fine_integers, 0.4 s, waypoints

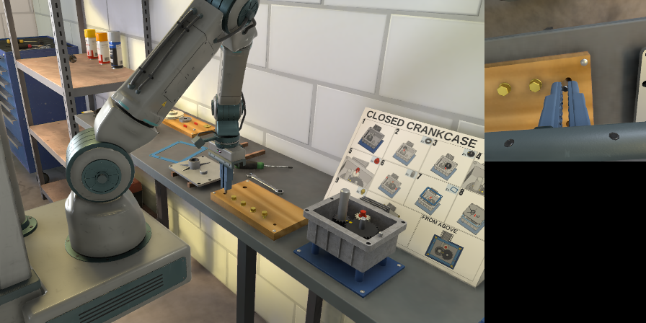R 453 108 52, 0 1 -100, 7 100 0, 6. Base. Camera -213 -694 582, 61 68 -40, 75 -66 2
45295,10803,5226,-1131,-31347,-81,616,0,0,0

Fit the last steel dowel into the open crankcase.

45242,10126,4920,-1135,-31344,-100,236,-4,1,3
